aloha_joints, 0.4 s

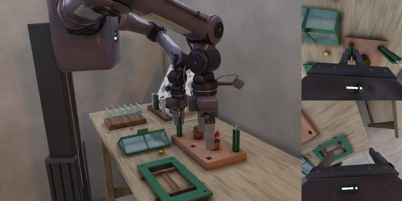R joints 107 64 -123 115 -70 -1 136, 407 -297 1082, 0 0 -100, 4 -100 0, 110. L joints 69 50 -106 109 -63 -23 80, 356 199 943, 0 0 -100, 91 41 0, 20. Torso joints 929. Base. Camera 308 -1023 1391, -6 96 -27, 100 4 -7
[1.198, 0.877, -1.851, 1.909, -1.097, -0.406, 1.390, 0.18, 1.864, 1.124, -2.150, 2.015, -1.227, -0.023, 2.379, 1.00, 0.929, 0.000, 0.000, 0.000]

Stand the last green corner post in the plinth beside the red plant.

[1.197, 0.877, -1.852, 1.909, -1.095, -0.408, 1.390, 0.32, 1.864, 1.125, -2.150, 2.016, -1.227, -0.024, 2.379, 1.00, 0.929, 0.000, 0.000, 0.000]
